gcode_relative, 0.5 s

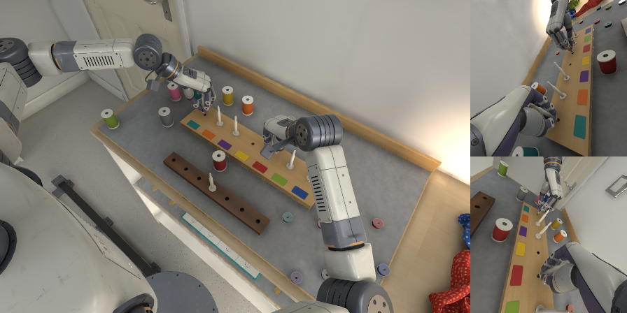R 570 -56 71, 5 6 -100, 42 90 8, 0, tips 15 38 124, 23 55 125, 7 52 125, -10 41 59, -22 41 53. L 567 205 70, 6 -6 -100, -64 76 -8, 0, tips 15 -39 124, 24 -54 126, 6 -55 125, -10 -42 60, -21 -40 55. Camera 167 -262 672, 43 37 -82, 63 -78 -2

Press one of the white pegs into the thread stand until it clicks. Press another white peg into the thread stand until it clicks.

T1 G91 G1 X0.4 Y1.2 Z-16.6 A-0.2 B1.8 C0.0 S0.0
T2 G91 G1 X0.0 Y0.5 Z-17.1 A0.0 B0.0 C0.0 S0.0
